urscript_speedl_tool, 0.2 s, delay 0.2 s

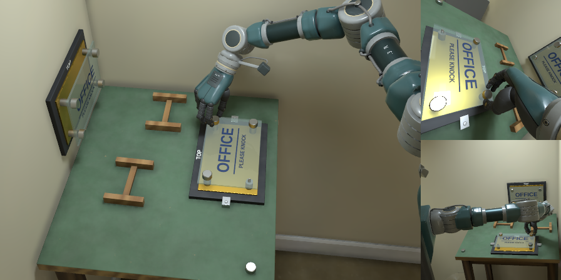R 23 1009 1025, -1 100 0, -67 0 -74, 26, tips 15 26 124, 24 67 125, 6 67 125, -10 40 66, -21 39 59. Base. Camera 1919, 1 73 68, 100 -1 0

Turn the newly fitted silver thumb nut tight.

speedl(in_tool([0.004, 0.001, 0.010, 0.02, 0.03, 0.08]), a=5)
rq_move(204)
set_thumb([-0.003, 0.023, 0.000])
set_index([0.000, -0.018, 0.000])
set_middle([0.000, -0.014, 0.000])
set_ring([0.000, 0.000, 0.000])
set_little([0.000, 0.000, 0.000])
set_base([0.000, 0.000, 0.00])
